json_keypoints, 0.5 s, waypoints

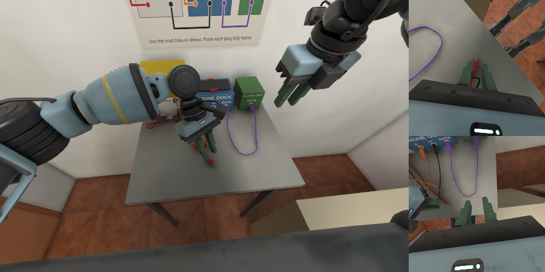R 475 -226 205, 18 1 -98, 10 -100 0, 26. L 439 -41 57, -38 -27 -88, -59 81 0, 21. Base. Head -5 52. Camera 213 -7 424, 61 -5 -79, -9 -100 0
{"right": {"points": [453.4, -227.4, 323.1, 472.7, -202.9, 205.0, 477.3, -248.4, 205.2]}, "left": {"points": [484.6, -8.2, 162.7, 426.9, -24.1, 56.7, 451.3, -57.6, 56.5]}, "base": [0.0, 0.0, 0.000], "head": [-0.088, 0.906]}

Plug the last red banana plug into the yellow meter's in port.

{"right": {"points": [453.5, -227.3, 323.2, 472.8, -202.9, 205.1, 477.3, -248.4, 205.3]}, "left": {"points": [484.9, -8.3, 151.0, 427.3, -24.5, 44.9, 451.9, -57.9, 44.8]}, "base": [-0.2, 0.2, 0.000]}
